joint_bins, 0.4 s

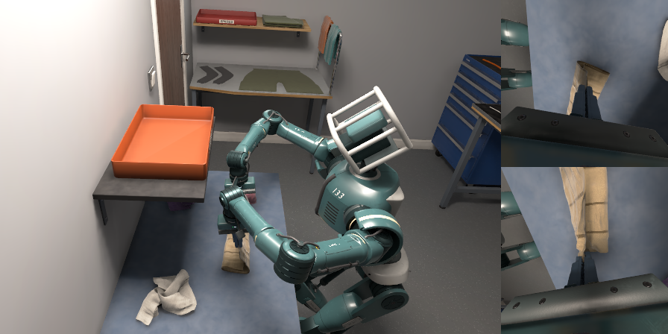R joints 105 32 -100 101 -69 85 -23, 421 -95 115, -14 7 -99, 99 0 -14, 3. L joints 109 33 -103 98 -66 86 -28, 436 111 130, -13 -6 -99, 99 -1 -13, 2. Torso joints 254. Base. Camera 463 979 1028, -5 -83 -56, -100 2 6

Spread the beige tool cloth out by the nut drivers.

110 107 126 68 136 142 89 0 107 103 123 63 135 141 88 0 127 128 128 128
